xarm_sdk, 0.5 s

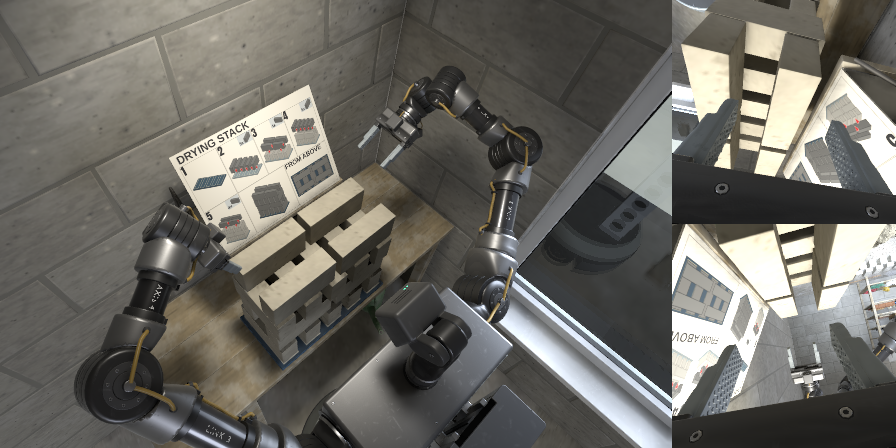R 518 -351 1226, 2 85 -53, -100 2 0, 78. L 519 127 1219, 0 -38 -93, 100 0 0, 78. Base. Camera 28 297 2068, 38 -41 -83, -67 -74 5
right.set_servo_cartesian([517.7, -351.2, 1226.1, -179.5, 58.0, -90.5])
right.set_gripper_position(602)
left.set_servo_cartesian([519.1, 127.2, 1218.5, 179.9, 22.3, 90.2])
left.set_gripper_position(602)
base.move(0.0, 0.0, 0.0)

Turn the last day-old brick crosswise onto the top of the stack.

finish()
